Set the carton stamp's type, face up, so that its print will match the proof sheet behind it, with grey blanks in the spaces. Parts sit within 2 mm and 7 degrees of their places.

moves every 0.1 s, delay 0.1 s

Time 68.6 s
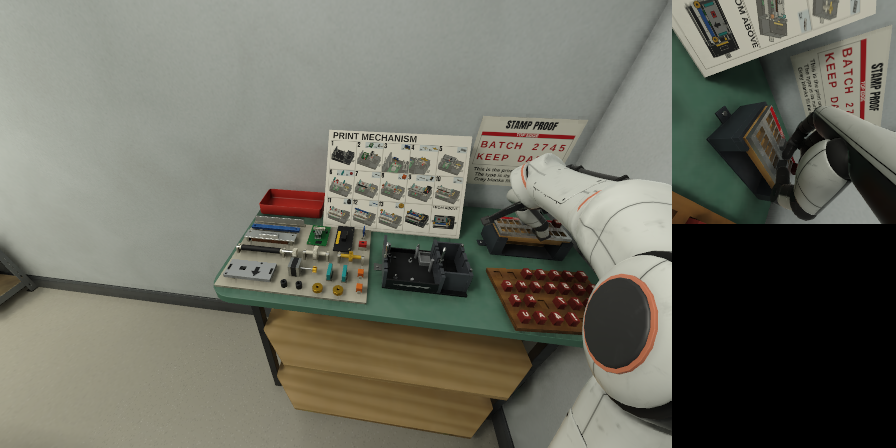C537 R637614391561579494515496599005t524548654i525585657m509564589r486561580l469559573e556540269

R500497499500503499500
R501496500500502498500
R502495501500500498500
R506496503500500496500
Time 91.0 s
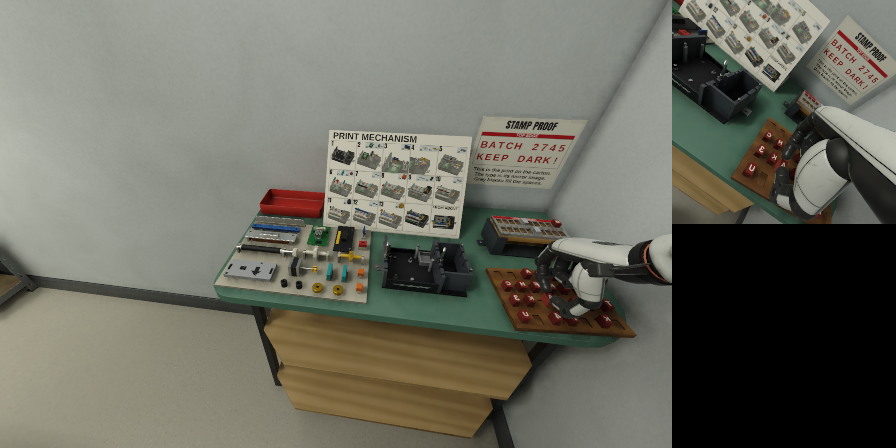C537 R614616339501600499508501600005t525548654i526585656m509563590r486559580l469559573e539536240

R524473540t500504499r500502499l500500499
R526477542501502500500
R528481545501502499500
R528485545501502499500
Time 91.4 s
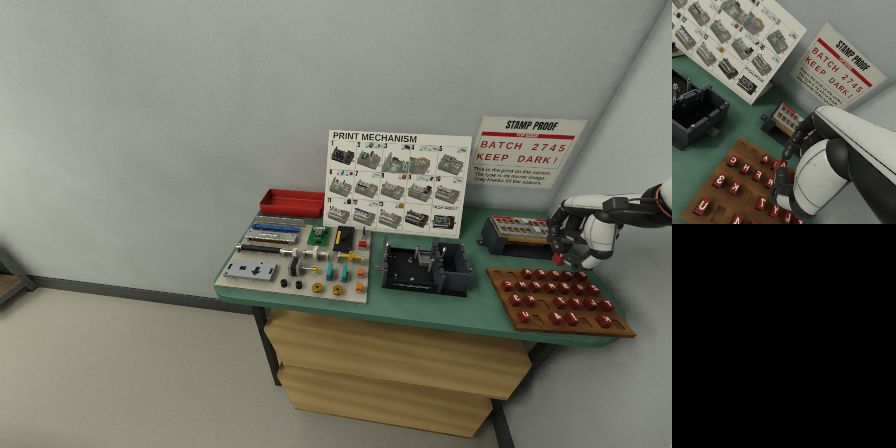C537 R624603356499600498510502599005t525548655i526585656m509564589r486561579l469559572e553537253

R527489546
R528493547502502499500
R529498547
R529503546501501499500
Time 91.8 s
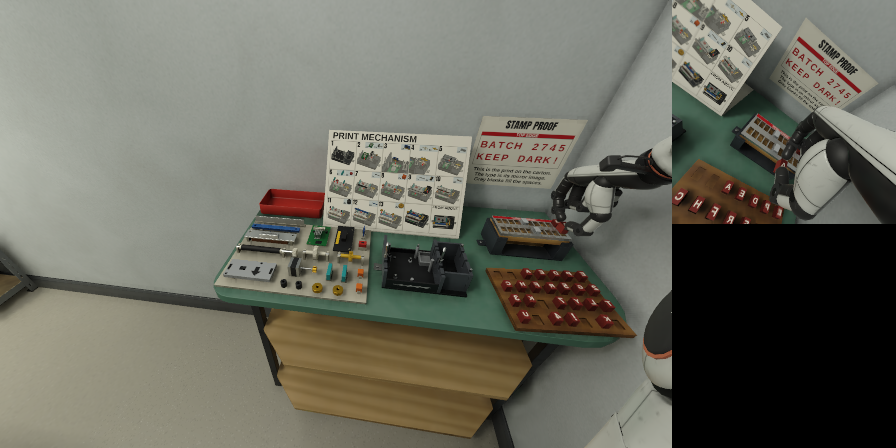C537 R637598376499600498513502599005t525548655i526585656m509564589r486561579l469559572e568543270

R527511544501502499500
R523519539502502499500
R516524526
R509523513
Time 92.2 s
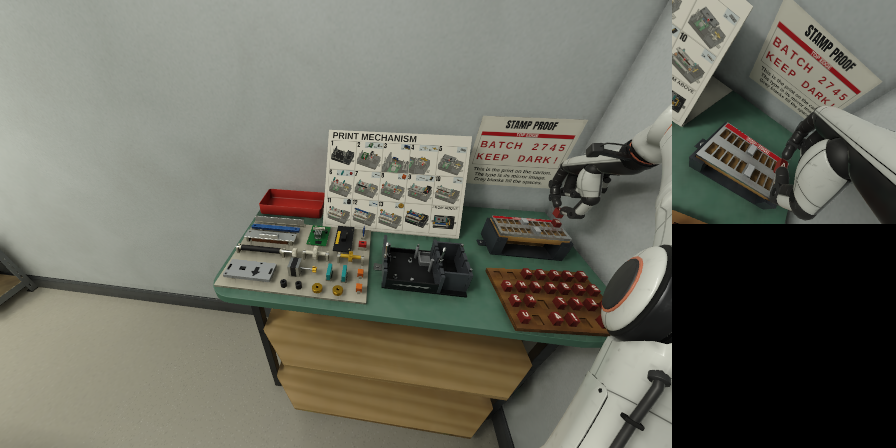C537 R650603397499600497515503599005t525548655i526585656m509564589r486561579l469559572e584558290

R503518504
R501512500
R500505499
hold
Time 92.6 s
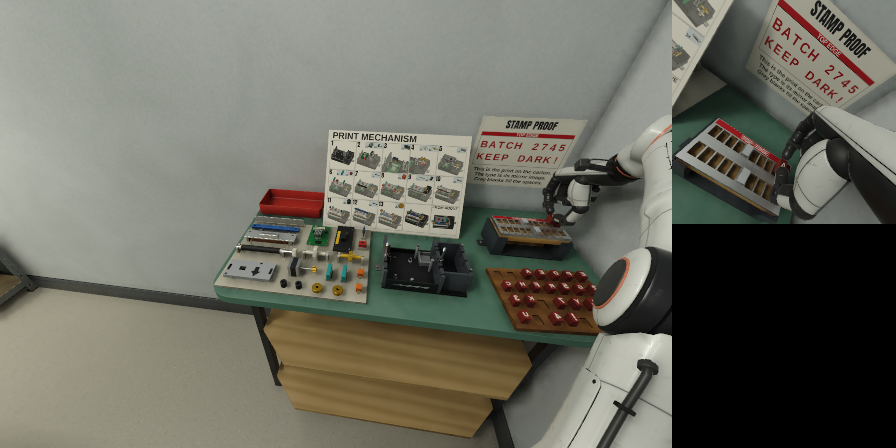C537 R651611399500600498515502599005t525548655i526585656m509564589r486561579l469559572e584559290

hold
hold
hold
hold
R499500499500501500500
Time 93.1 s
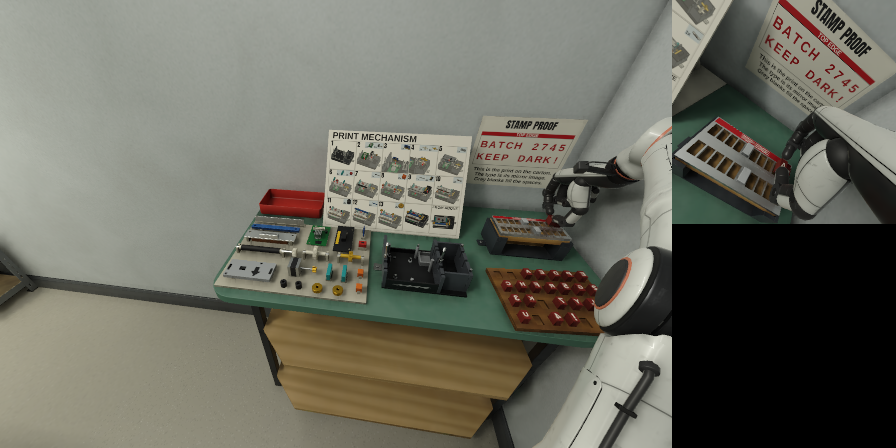C537 R651611399500600499515501599005t525548655i526585656m509564589r486561579l469559572e584558289

R499501498500502500500
R499503498
R500503499
R500504500
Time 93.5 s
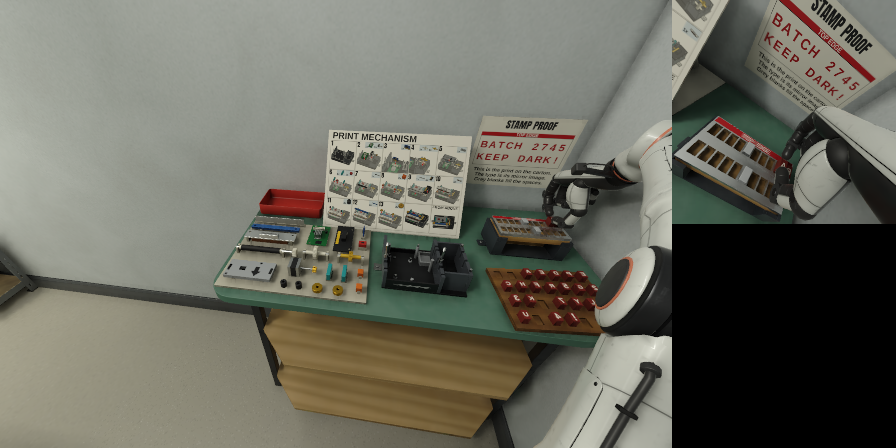C537 R651612399500600499517501599005t525548655i526585656m509564589r486561579l469559572e583557289

R500504499
R499502499
hold
hold
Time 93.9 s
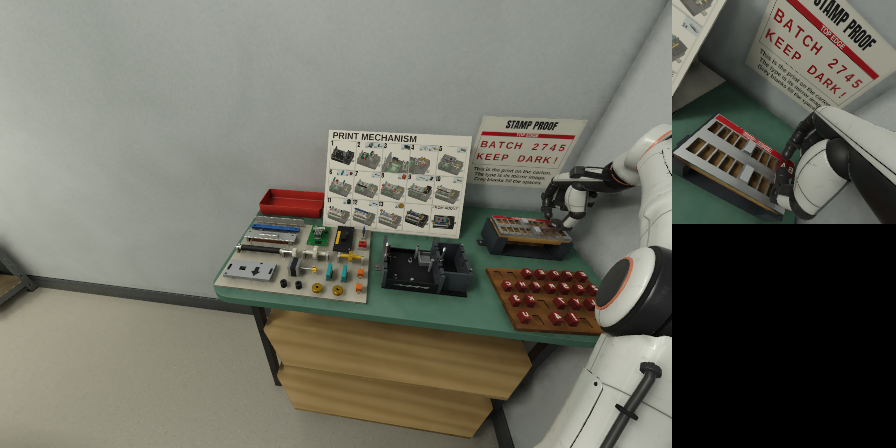C537 R651614399500600499517501599005t525548655i526585656m509564589r486561579l469559572e583557289

Rt500505498
Rt500502499i500498499
Rt500499500i500501500
hold
Rt500498500i500502500
Ri500502500m500499505r500499502l500499502
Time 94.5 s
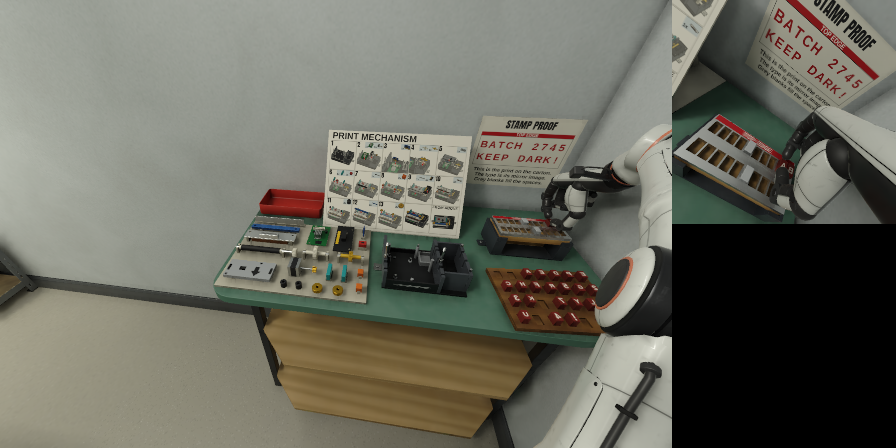C537 R651614399500600499517501599006t524547655i526585656m509564589r486561579l469559572e583557289

Rm500498510r500497509l501497507
R500494496i499501500m500498511r500498506l501498505
R500488492500500499500m500500508r500496506l501498508
R500488480500499498500m500499504r500497505
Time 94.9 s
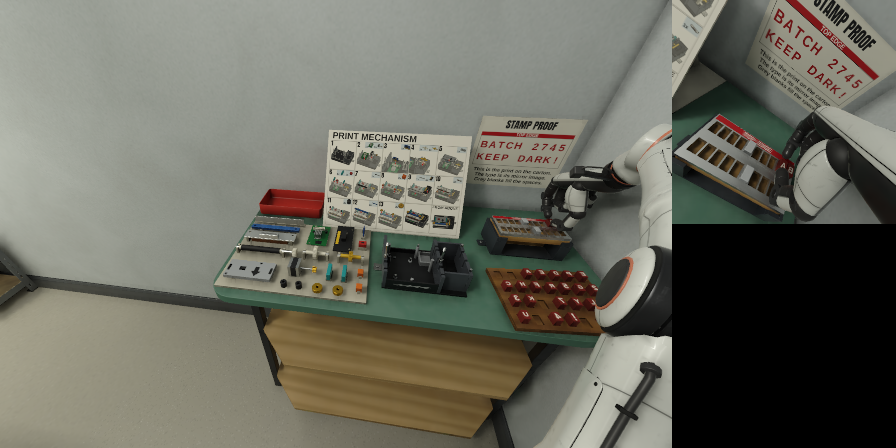C537 R651613398500600499517501599007t524546655i525587656m509562599r486558586l469556578e583557288

R500494465500498497500m500500503l501499505
R501500454500498497500m500500503r500500503
R500504451500498497500r500501502
R500509451499498497500r500501502
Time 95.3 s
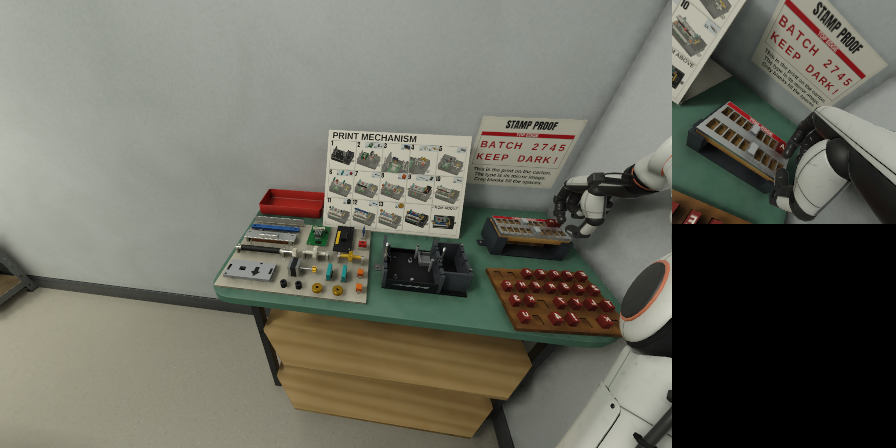C537 R652611385504600499515500599007t524546655i525588656m509561604r486555591l470555584e577549278

R500512450499497497500r500501502
R501514451498497497500l500500501
R501516451498498497500
R500518453499498497500
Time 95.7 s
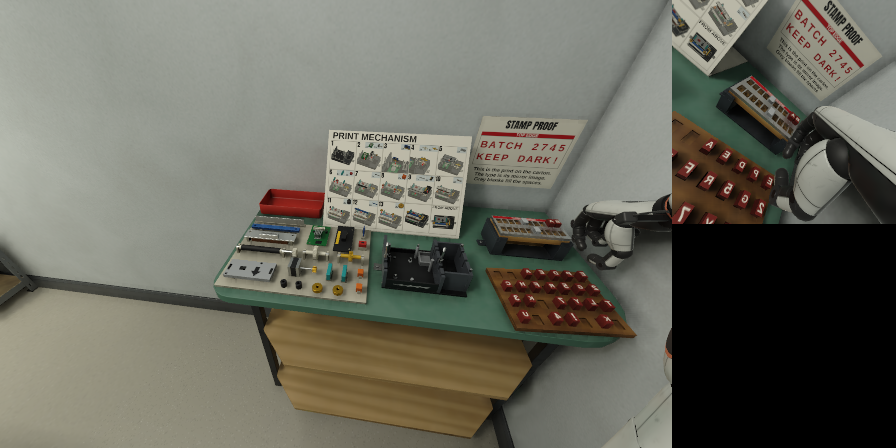C537 R652617361511599500510499599007t524546655i525588656m509561605r486557594l470555585e567540262

R500518457499498497500
R500516465498498498500
R500513475498499499500
R501508487
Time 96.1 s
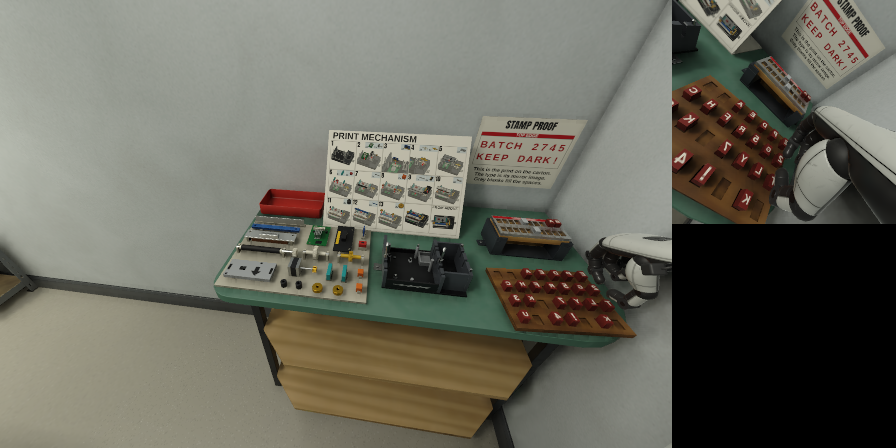C537 R652624345515599500508499600007t524546655i525588656m509561605r486557594l469555585e562538256

R500504496
hold
hold
hold
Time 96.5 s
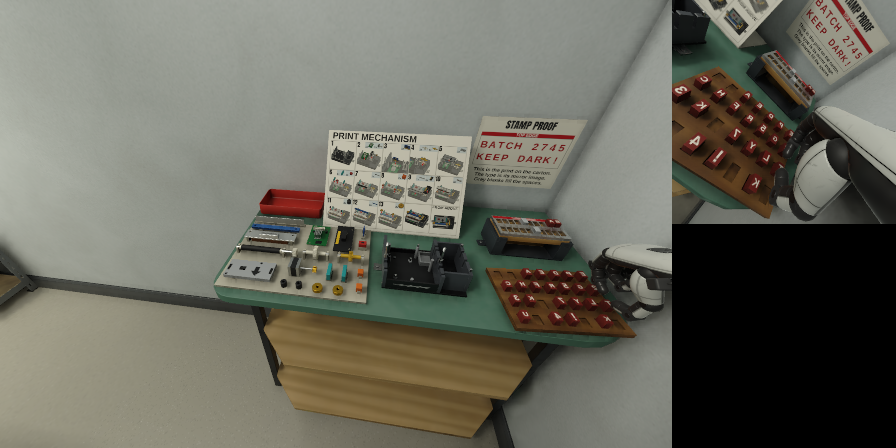C537 R652626342515599499508500600007t524546655i525588656m509561605r486557594l469555585e561538256

R500502498
R501504497
R501506498
R500505499
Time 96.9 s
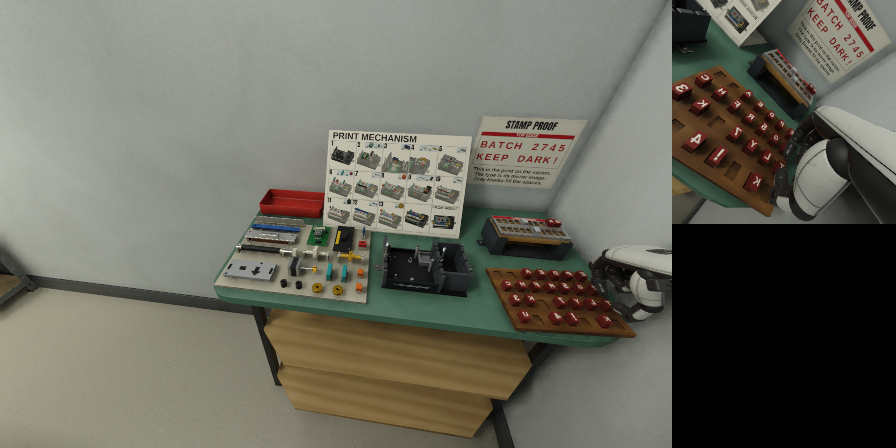C537 R653627341515599498508500600007t524546655i525588656m509561605r486557594l469555585e562538256

hold
hold
hold
Rt500505500i501495500
hold
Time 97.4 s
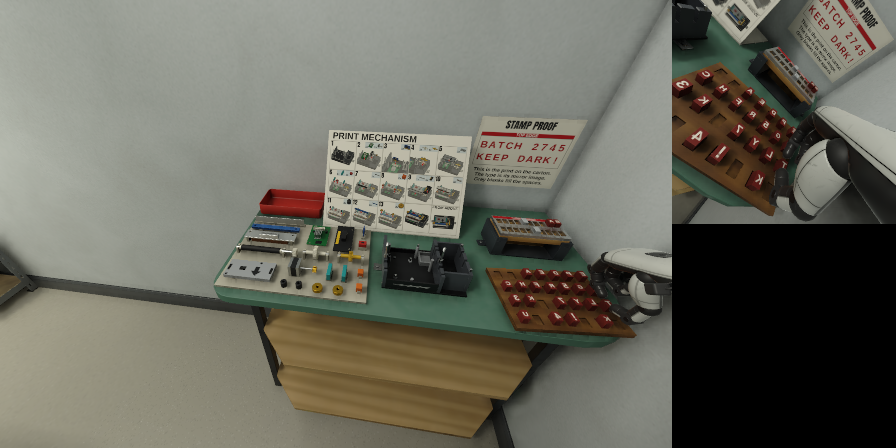C537 R653629341515599498508500600007t524546655i525588656m509561605r486557594l469555585e562538256

R499500500t500504500i501495500
Rt500500499i500499499
Rt500502498i500497498m500500498r500501497l501501498
R500500499t501504497i501496497m500499495r500500496l501501496
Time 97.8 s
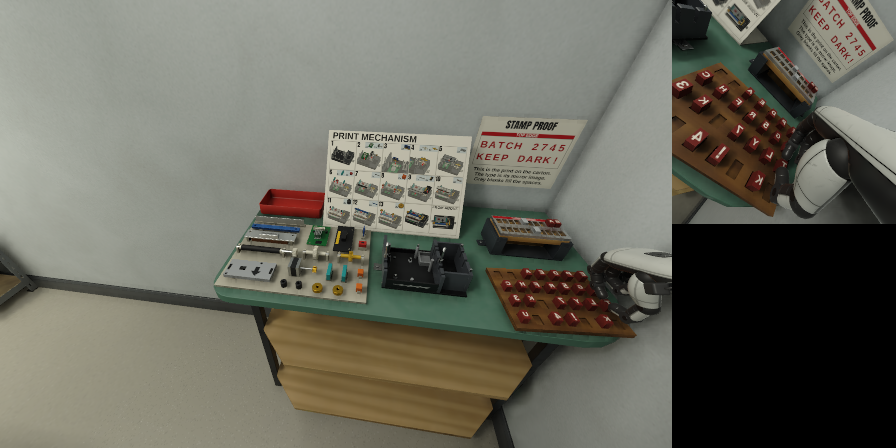C537 R653629341515599499508500600003t524548655i526585657m509561605r486557594l469555585e562538256

R500495500t501504498r500500496
R500486501t501505498m500500495r500500496l501501496
R499474507i500496499m500500495r500500496l501501496
R497464516m500500496r500501496
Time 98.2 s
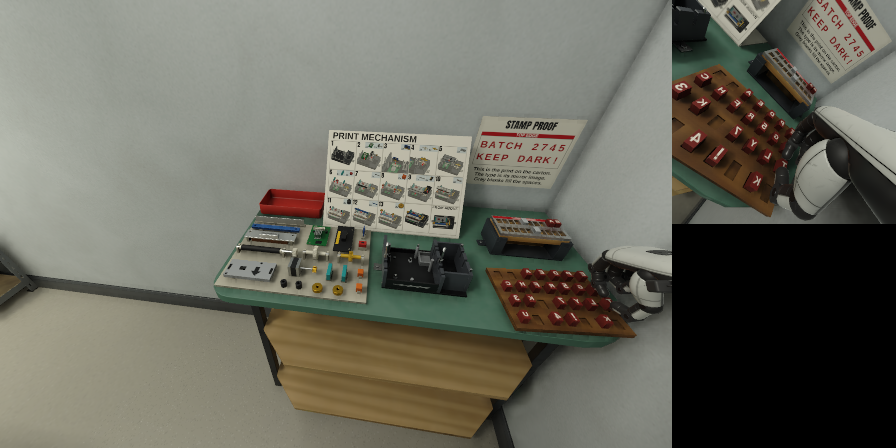C537 R653625342515599499508500600003t525548655i526585656m509561599r486557588l470557580e561538256

R496462528500501500500m500500496r500501496l500501497
R494466540m500500496r500501496l500501497
R494474548500502500500m500500496r499501496l500501497
R494481553500502499500m500501497r499501497l500501497
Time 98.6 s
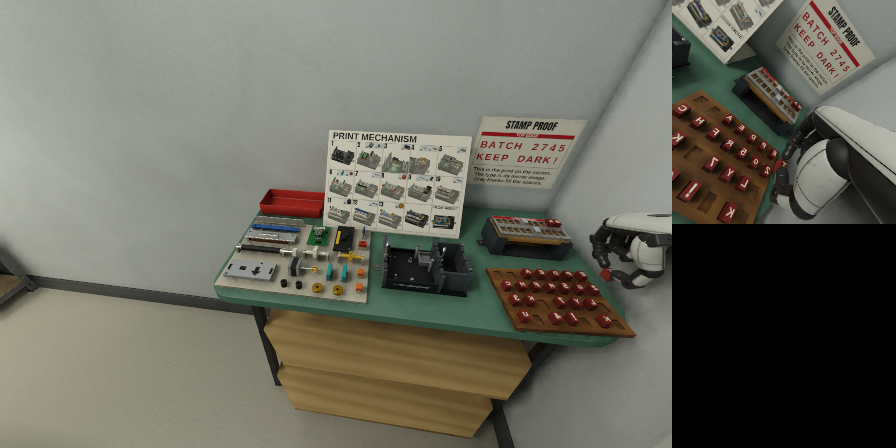C537 R652611353515599498509501600003t525548655i525585657m509561594r486558584l470558576e563539259

R493488554501502499500
R493493554501502500500i501495498m500502498r500502498l500501498
R493497554501502500500
R493501555501502499500
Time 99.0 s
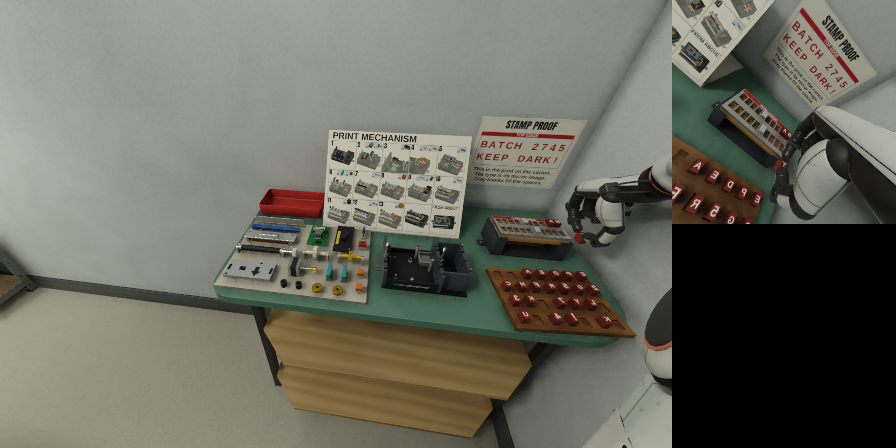C537 R649605376514599496512502599004t525548655i525585657m509562590r486559580l469559573e570544271

R494505549
R495508537502501499500
R497509523
R499510508
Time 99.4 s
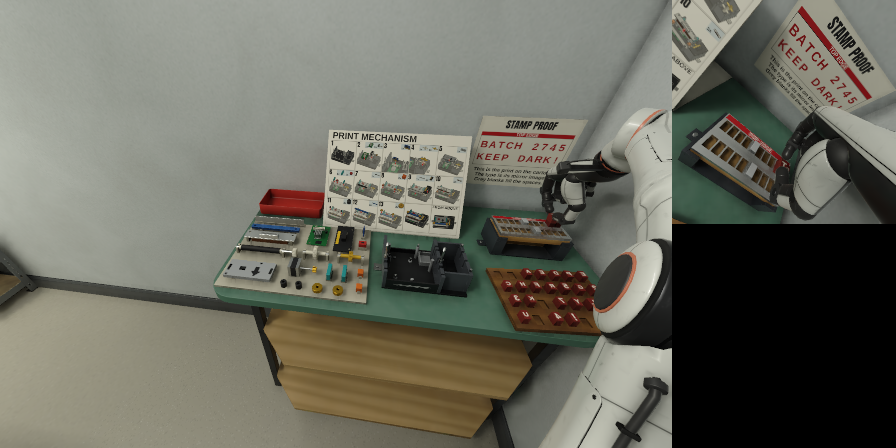C537 R647608398514599495515502599004t525548655i526585657m509563589r486560580l469560572e576553286

R500508501
R500504499
R500500499
hold
